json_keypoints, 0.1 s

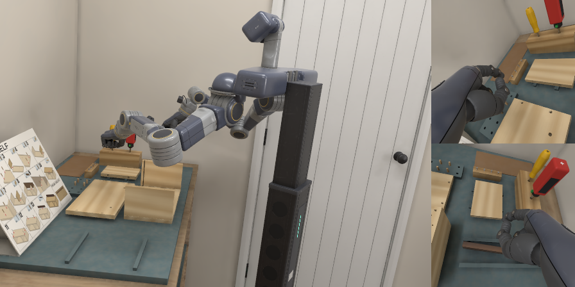R 468 -28 204, -23 25 -94, 97 15 -20, 0, tips 33 78 95, 29 110 121, 5 40 64, -10 37 59, -22 38 55. L 514 267 195, 19 -20 -96, -95 23 -23, 0, tips 33 -78 95, 29 -110 121, 5 -41 64, -10 -38 59, -22 -38 54. Base. Camera -579 1437 678, 47 -85 -25, -85 -51 10
{"right": {"points": [496.2, -57.8, 316.6, 458.6, -29.1, 205.8, 477.9, -26.1, 201.8], "thumb": [33.0, 78.0, 94.6], "index": [28.7, 110.2, 121.4], "middle": [5.0, 40.4, 63.6], "ring": [-10.2, 37.4, 59.3], "little": [-22.2, 37.9, 54.7]}, "left": {"points": [491.3, 291.1, 310.5, 504.1, 269.1, 192.8, 523.0, 264.5, 197.4], "thumb": [33.2, -78.2, 94.7], "index": [28.8, -110.0, 121.1], "middle": [5.4, -40.7, 63.5], "ring": [-10.1, -37.6, 58.8], "little": [-22.2, -37.5, 54.1]}, "base": [0.0, 0.0, 0.000]}

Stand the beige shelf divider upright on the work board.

{"right": {"points": [501.8, -49.3, 306.3, 463.6, -13.0, 198.0, 483.0, -12.8, 193.1], "thumb": [32.6, 77.7, 94.9], "index": [29.2, 109.4, 121.3], "middle": [5.0, 40.4, 63.5], "ring": [-10.3, 37.4, 59.1], "little": [-22.0, 38.0, 54.8]}, "left": {"points": [510.1, 284.1, 298.9, 518.3, 259.8, 181.3, 537.4, 255.5, 185.2], "thumb": [33.2, -77.7, 95.4], "index": [29.3, -110.4, 120.4], "middle": [5.4, -40.7, 63.4], "ring": [-10.3, -38.0, 58.8], "little": [-22.1, -37.5, 54.0]}}
